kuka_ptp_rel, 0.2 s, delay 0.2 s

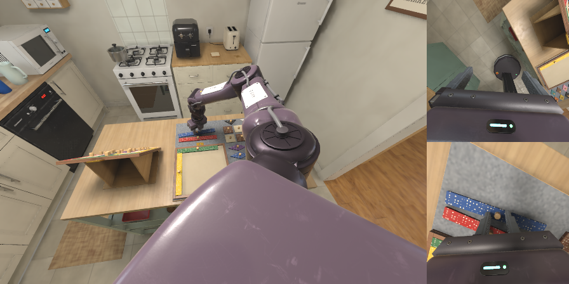R joints 77 61 -114 63 -46 5 -63, 518 -523 36, 17 -6 -98, -34 -94 0, 32. L joints 147 28 -137 90 -78 48 137, 510 222 452, 0 0 -100, 0 -100 0, 110. Torso joints 916. Base. Head -57 52. Camera 97 -65 720, 33 -51 -79, -84 -54 0

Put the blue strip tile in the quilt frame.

R: PTP_REL {A1 0.01, A2 0.04, A3 0.00, A4 0.05, A5 0.01, A6 -0.02, A7 0.00}
R: GRIP(9.7)
L: PTP_REL {A1 0.03, A2 0.02, A3 0.02, A4 0.05, A5 -0.01, A6 -0.01, A7 0.03}
